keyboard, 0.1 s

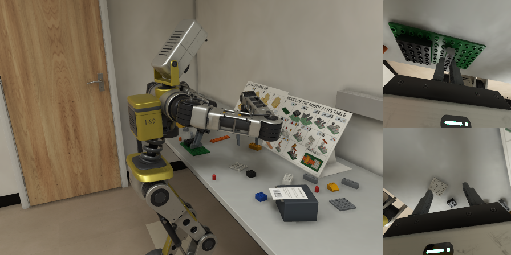R 237 532 1354, 0 100 1, 100 0 2, 72. L 1 605 1557, -37 92 -16, 39 -1 -92, 14. Base. Camera 644, -1 32 95, 100 4 0

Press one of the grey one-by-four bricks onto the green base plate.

L> f2 x14
